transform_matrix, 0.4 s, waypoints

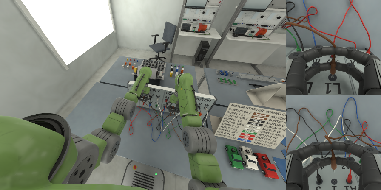R 511 -104 1057, -21 0 -98, 0 100 0, 0, tips 18 -7 128, 18 4 128, -18 11 131, -18 -11 131. L 581 139 1014, -20 0 -98, -2 100 1, 0, tips 18 7 129, 18 -4 128, -18 -11 130, -18 11 130. Base. Head 14 50. Camera 110 19 1668, 62 16 -77, 25 -97 0
right matrix: -0.978 0.003 -0.207 0.511 0.003 1.000 0.000 -0.104 0.207 -0.001 -0.978 1.057; gripper: 0.000; thumb: 0.018 -0.007 0.128; index: 0.018 0.004 0.128; middle: -0.018 0.011 0.131; ring: -0.018 -0.011 0.131
left matrix: -0.979 -0.019 -0.203 0.581 -0.020 1.000 0.004 0.139 0.203 0.008 -0.979 1.014; gripper: 0.000; thumb: 0.018 0.007 0.129; index: 0.018 -0.004 0.128; middle: -0.018 -0.011 0.130; ring: -0.018 0.011 0.130
base: 0.000 0.000 0.000
head: 0.252 0.875

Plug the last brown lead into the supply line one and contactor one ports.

right matrix: -0.978 0.003 -0.208 0.511 0.003 1.000 0.000 -0.104 0.208 -0.001 -0.978 1.057; thumb: 0.018 -0.002 0.125; index: 0.018 -0.006 0.122; middle: -0.018 -0.005 0.122; ring: -0.018 0.005 0.121
left matrix: -0.980 -0.021 -0.198 0.592 -0.022 1.000 0.001 0.139 0.198 0.006 -0.980 1.008; thumb: 0.018 0.001 0.125; index: 0.018 0.006 0.122; middle: -0.018 0.003 0.122; ring: -0.018 -0.003 0.122
